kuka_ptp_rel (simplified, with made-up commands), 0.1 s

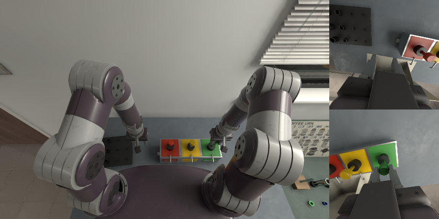R joints 19 17 47 110 0 5 -18, 316 -277 993, 1 0 -100, 0 -100 0, 29. L joints -15 13 40 120 -2 6 17, 301 127 1025, 0 0 -100, 0 -100 0, 46. Torso joints 869. Base. Head 0 55. Camera 14 -1 1734, 57 0 -82, 0 -100 0

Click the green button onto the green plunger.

R: PTP_REL {A1 -0.03, A2 0.40, A3 0.24, A4 -0.24, A5 -0.14, A6 -0.40, A7 0.17}
R: GRIP(22.8)
